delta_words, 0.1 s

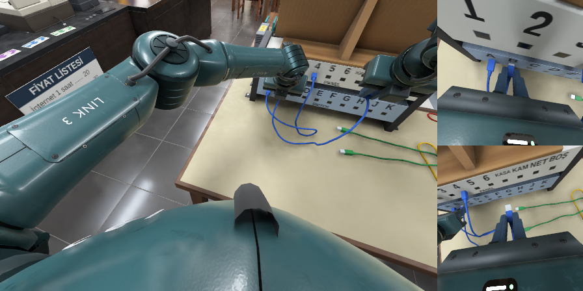R 364 279 379, 20 81 56, 94 1 -34, 13. L 207 392 526, 20 81 55, 94 0 -34, 13. Base. Head 8 52. Camera 466, 0 79 62, 100 0 0

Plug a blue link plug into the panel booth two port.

R right 1 down 1 away 1 tipaway 0 close 13 L right 4 up 1 away 12 tipaway 1 close 13 B500500500
